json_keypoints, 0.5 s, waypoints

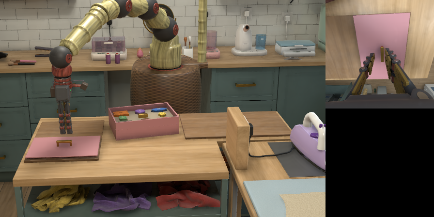R 729 -387 98, -2 1 -100, 100 6 -2, 30. Camera 2557 -10 829, -94 0 -34, 0 100 -1
{"arm": {"points": [731.4, -388.1, 217.7, 703.8, -388.8, 98.3, 753.9, -385.8, 97.2]}}

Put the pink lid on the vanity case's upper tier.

{"arm": {"points": [742.6, -399.2, 194.8, 716.0, -400.6, 75.1, 766.2, -398.1, 74.5]}}
